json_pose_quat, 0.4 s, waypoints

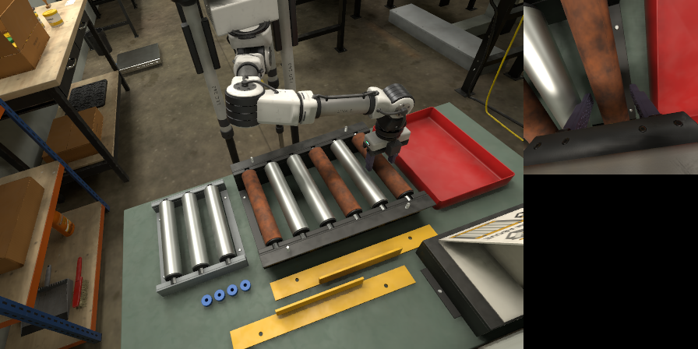R 658 245 86, 0 0 -100, -1 100 0, 64. Base. Camera 1137 -170 768, -65 8 -76, 28 95 -15
{"arm": {"position": [0.658, 0.245, 0.086], "rotation": [0.002, 0.006, -1.000, -0.002], "gripper": 0.064}, "base": [0.000, 0.000, 0.000]}

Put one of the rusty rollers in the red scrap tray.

{"arm": {"position": [0.658, 0.245, 0.076]}}
